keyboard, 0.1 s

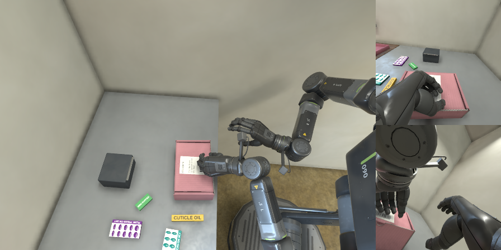R 190 719 450, -75 57 34, -52 -82 24, 80, tips 15 -1 124, 21 94 125, 4 94 125, -13 94 122, -27 95 107. L 77 772 389, -17 74 65, 97 0 26, 15, tips 15 -32 124, 21 -61 125, 4 -61 125, -12 -62 122, -27 -64 109. Base. Camera 880, 0 82 57, 100 0 0

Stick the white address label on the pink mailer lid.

L> f2
